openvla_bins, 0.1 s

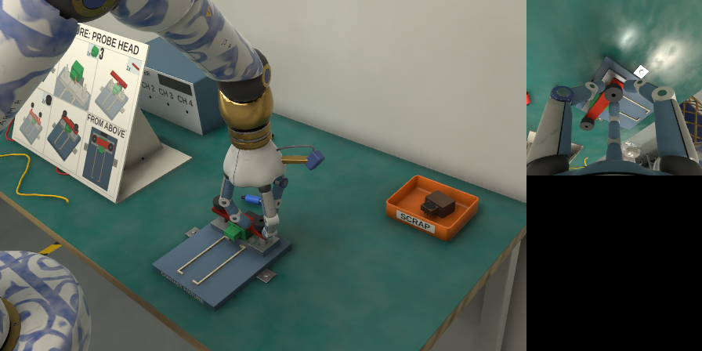R -3 71 929, 10 82 57, -63 49 -60, 32, tips 0 -24 146, 21 12 146, -21 12 146. Base. Camera 651, -11 -82 -57

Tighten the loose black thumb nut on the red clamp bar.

128 128 128 128 131 130 45 128 129 128 127 127 128 129 127 128 128 128 128
